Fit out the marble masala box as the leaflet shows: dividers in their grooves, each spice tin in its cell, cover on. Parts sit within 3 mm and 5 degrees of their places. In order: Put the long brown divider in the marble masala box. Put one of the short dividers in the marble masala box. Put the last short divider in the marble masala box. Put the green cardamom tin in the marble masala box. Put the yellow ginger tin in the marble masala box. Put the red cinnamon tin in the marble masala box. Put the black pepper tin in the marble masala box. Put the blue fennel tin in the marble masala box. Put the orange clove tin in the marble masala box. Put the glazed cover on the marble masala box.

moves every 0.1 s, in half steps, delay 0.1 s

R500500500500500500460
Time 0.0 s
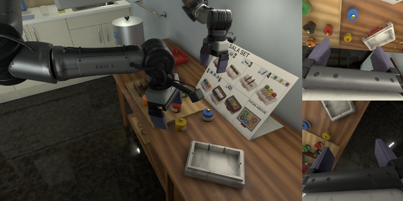C538 R506604362516599504451511413094e418547351 L555610436494599484542488410094e551574524

R490502506499500496460
R474506517494498491460
R454510531490496485460
R440514544487494477460
R430516552485494474460
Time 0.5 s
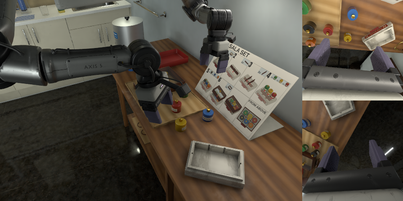C538 R497605368527596497455510411061e406550351 L555610436494599484542488410094e551574524

R427516553483494473460
R427516553483494473466
R425516554484492472500
R425514554484492472500
R425514556482494471500
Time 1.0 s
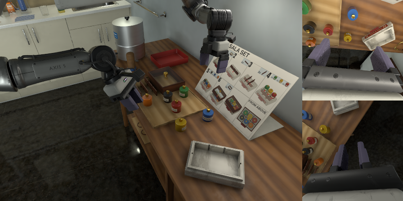C538 R477609382551585485463506407018e379558357 L555610436494599484542488410094e551574524

R427514555483494473500
R427514553483494473500
R434512546484494476500
R447510539487494479500
R468506523492496486500
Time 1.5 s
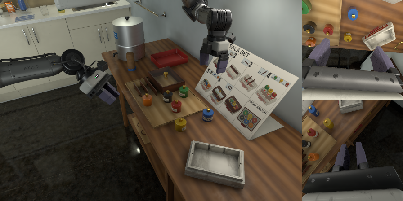C538 R459612396570568477469501405018e355564372 L555610436494599484542488410094e551574524

R487504510
hold
hold
hold
B500500502
B500500508
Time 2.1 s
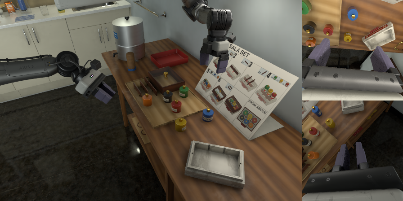C538 R457613397572566477469500405018e352564374 L555610436494599484542488410094e551574524

B501500516
B501500524
B502500531
B502500539
B502500546
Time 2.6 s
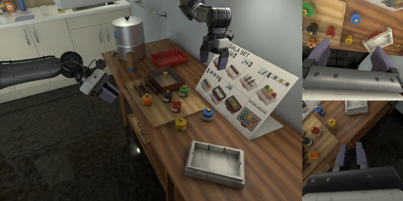C538 R462613398573566482476500403018e359564367 L557610443495599484548488413094e547574531

B503500553
B503499558
B504499564
R497500499 B504499569
B504499573
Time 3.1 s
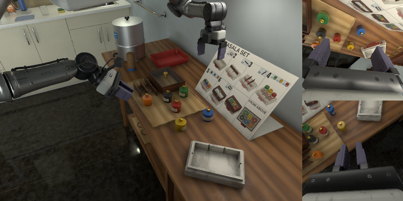C538 R478613401575566499499500400018e387564346 L560611467499599483567488426094e528574552

B504499576
B504498579
B504498582
B505498583
B504497584
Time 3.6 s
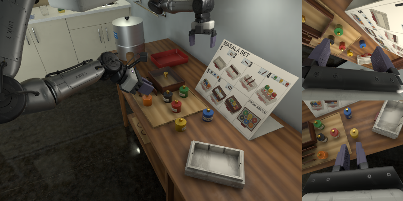C538 R496613411572566521528500404018e426564331 L555610498504599483585488449094e498574570

B504496584
B504497583
B504497581
B503497578
B502496575
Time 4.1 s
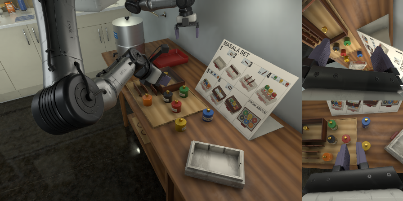C538 R509613424564566541554500416018e460564328 L541610524508599485596488475094e470574577

B502496571
B503497567
B502498562
B501498557
B501498550
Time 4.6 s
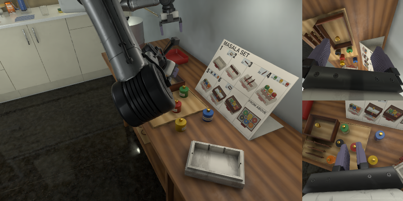C538 R517613438551566556574500433018e494564333 L522610544512599488599488501094e440574576

B501497543
B500498536
B500499528
B500499521
B500499513
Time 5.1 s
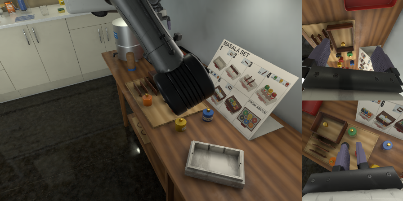C538 R519613448541566563583500445018e513564340 L508611553514599490598488516094e422574572

hold
hold
hold
hold
R491508514498492501500
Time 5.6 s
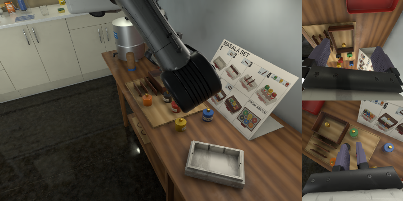C538 R519613449540566564585500447018e516564341 L506610554514599490598488518094e419574571

R482518531498484501500
R473526550497476499500
R464532562496468500500
R460536568494466500500
R460538568494464500500
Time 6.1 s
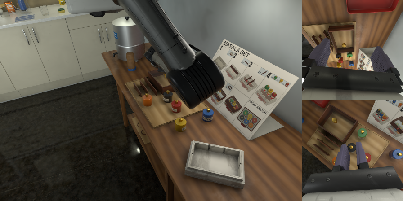C538 R514618459529567568593499462018e521568351 L506611554514599490598488518094e419574571

R460538568494464502500
R462538567494464502500
R460538566494464500500
R460536566496464500500
R460536566496466501500
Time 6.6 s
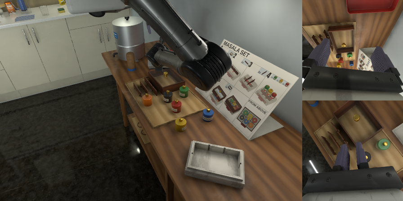C538 R503629477505571570600498495018e532571373 L506610554514599490598488518094e419574571

R461538565494466502500
R459546564494464500500
R463554562494466500500
R466562555494470500500
R474566543496476500500
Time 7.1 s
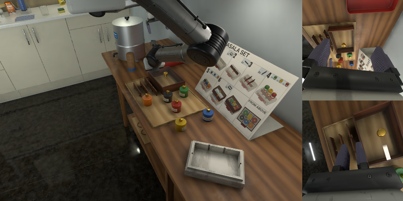C538 R492643497481575564596499530018e538569409 L506610554514599491598488518094e419574571

R484556524498486501500
R493540509498494501500
R498526501
R500516500500498500500
R498508501
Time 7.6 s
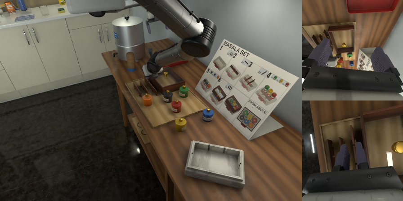C538 R489654501475576560592500538018e535571418 L506610554514599490598488518094e419574571

R500504500
hold
hold
R500518500
R498538501
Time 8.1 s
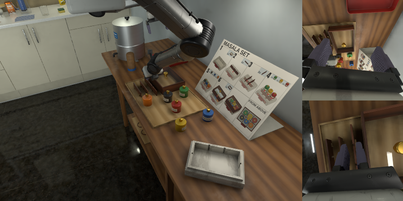C538 R489656501474575560592500539018e534571418 L506610554514599490598488518094e419574571

R498546501
R500544500
R502532499
R499518498
R500510500
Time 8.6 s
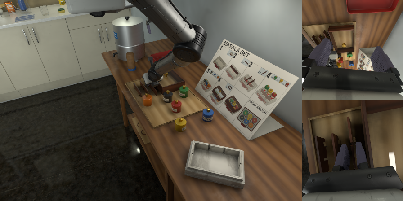C538 R488666502474575560592500539018e529576420 L506610554514599490598488518094e419574571

hold
R500502500
R500500500500500500482
R500500500
R500500500
hold
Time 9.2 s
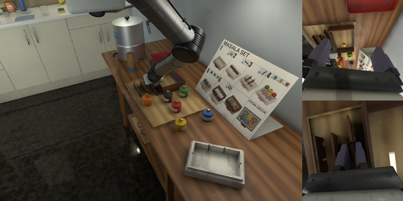C538 R488667501474575560592500539013e528577420 L506610554514599490598488518094e419574571

hold
hold
hold
hold
R500482500
R500460500e522486485
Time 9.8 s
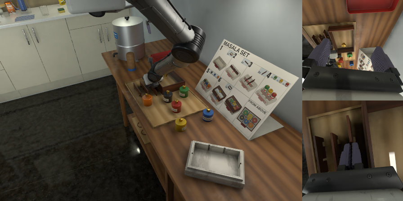C538 R488667501474575560592500539004e528577420 L506610554514599490598488518094e419574571

R503442497500502500500e530480477
R506436487500506500500
R517436467500518500500
R530442445500528500500
R536462429500534500500
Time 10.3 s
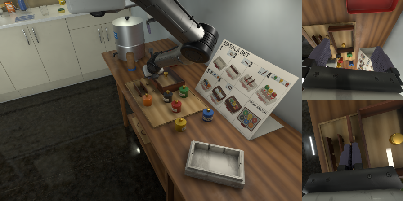C538 R491651497480576562595500531004e535573411 L506610554514599490598488518094e419574571

R539480426500538500500
R537492427503538501500
R537498425502538499500
R539502424500538500500e445516395
R537502425500538500500e443512402
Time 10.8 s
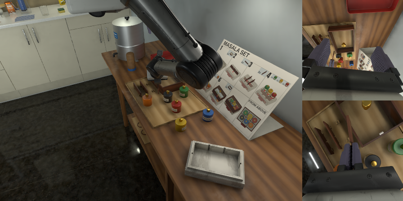C538 R501646477502576566600500497004e529576380 L506610554514599490598488518094e419574571

R537500425500538500500
R537500425500538500500
R539500424500538500500
R537500425499538498500
R537500425499536498500
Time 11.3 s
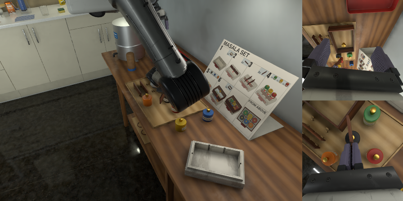C538 R511646456525576561593500462004e515577357 L506610554514599490598488518094e419574572

R537500425500536500500
R537500425502538499500
R536500423500538500500
R536500423500538500500
R538498422500536500500
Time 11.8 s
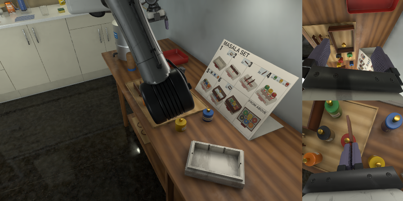C538 R521646435544576549574500433004e504573342 L506610554514599490598488518094e419574572

R536498423500536500500
R536500423499538498500
R536500423499538498500
R535500421500536500500
R535498421500538500500
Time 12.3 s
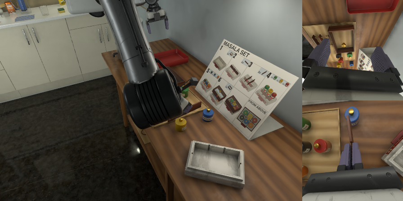C538 R531646414558575531547500412004e496567333 L506610554514599490598488518094e419574572

R533500422500538500500
R533500422498536501500
R533500422498536501500
R535498421499538498500
R533500422500538500500
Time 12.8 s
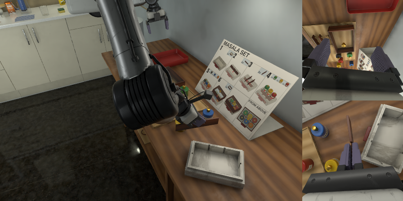C538 R540646393565576509514500401004e493561327 L506610554514599490598488518094e419574572

R533502420500536500500
R533504422500536500500
R531512423500538500500
R528520426500536500500
R523536444498526501500
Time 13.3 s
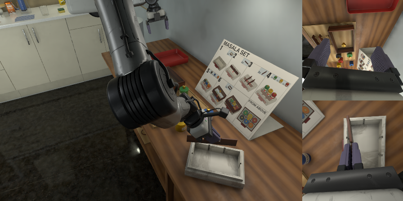C538 R550648370564575485476501403004e492558324 L506610554514599490598488518094e419574572

R514544464498516501500
R505538485500508500500
R501524497
R500512500
R500506500
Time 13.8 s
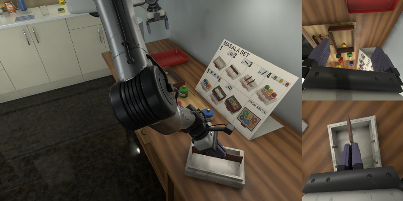C538 R552656365562576479468500405004e492562327 L506610554514599490598488518094e419574572

hold
hold
hold
R501506502
R503512501
R503514501
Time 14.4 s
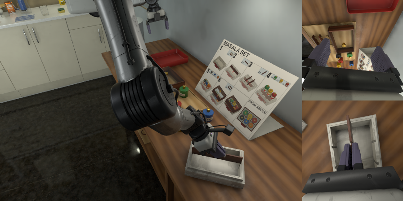C538 R552658365562576480469500405004e492563328 L506610554514599490598488518094e419574572

R500512500
hold
hold
hold
R500512500
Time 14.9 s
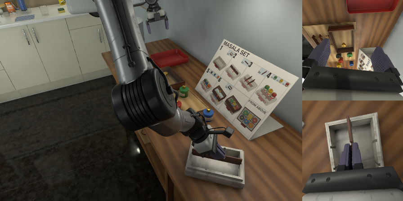C538 R552660365562576479469500405004e492564329 L506610554514599490598488518094e419574572

R500524500
R500526500
R499524498
R500518500
R500510500499500498514
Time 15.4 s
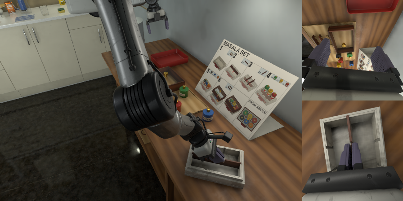C538 R552666365562576480469500405004e492568332 L506610554514599490598488518094e419574572

R500504500
R500502500
hold
hold
hold
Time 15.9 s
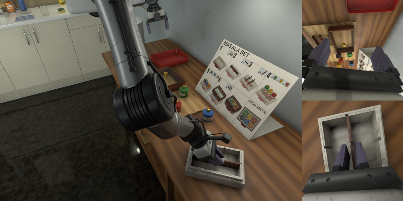C538 R552666365563575479468500405018e492569333 L506610554514599490598488518094e419574572

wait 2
R498476501
R496454506500498500500
R487446527500486500500e506464472
R476448553500472500500
R469462568500466500500
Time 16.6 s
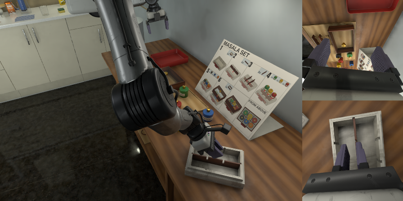C538 R550657369564575484475500403018e492564329 L506610554514599490598488518094e419574572

R464480571502464499500
R463490573502462499500
R463494573502462499500
R465496574502464499500
R463496575502464499500
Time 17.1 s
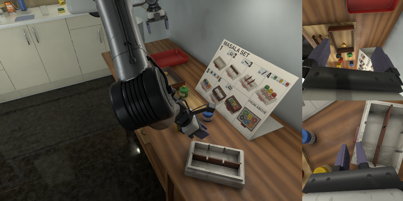C538 R540652388566575507509501400018e492562327 L506610554514599490598488518094e419574572

R463496573502462499500
R462496571502462499500
R462496571502464499500
R463496573502464499500
R463496573501462497500
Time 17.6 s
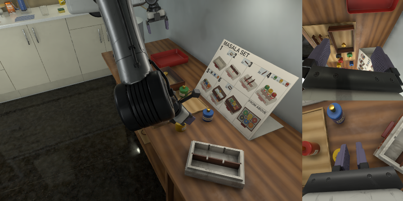C538 R530651408560574530542502409018e492566330 L506610554514599490598488518094e419574572

R462496571502462499500
R460496572502462499500
R462496571502464499500
R460496572500464500500
R460496572500462500500
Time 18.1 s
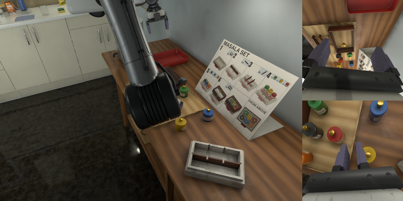C538 R520650428547573549571502429018e496571336 L506610554514599490598488518094e419574572

R462496571502462499500
R459496570502464499500
R459494570502464499500
R459494570502462499500
R461496570500462500500
